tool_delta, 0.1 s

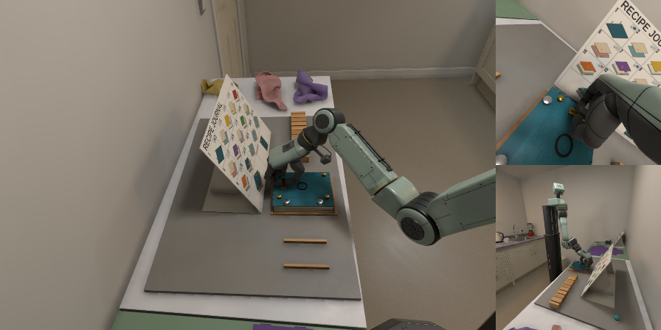R 50 761 742, -3 100 0, -100 -3 8, 1, tips 22 40 129, 24 67 131, 8 53 81, -14 50 72. Base. Camera 817, -6 67 74, 100 8 0

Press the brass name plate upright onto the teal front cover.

R497500494500500502499t500503499i500497499m500500501r500500500
